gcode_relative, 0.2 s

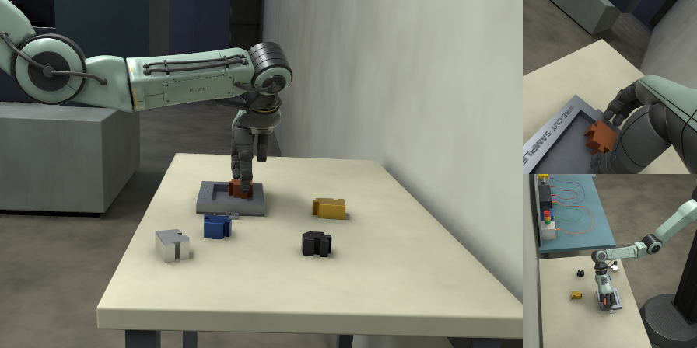R 735 117 906, 0 3 -100, 18 98 3, 57, tips 20 18 149, 31 94 151, 9 94 150, -13 48 80. Camera 444 -908 1195, 29 92 -26, 96 -29 5

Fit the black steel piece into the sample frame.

G91 G1 X0.4 Y-6.5 Z16.8 A0.0 B0.0 C-3.8 S58.0
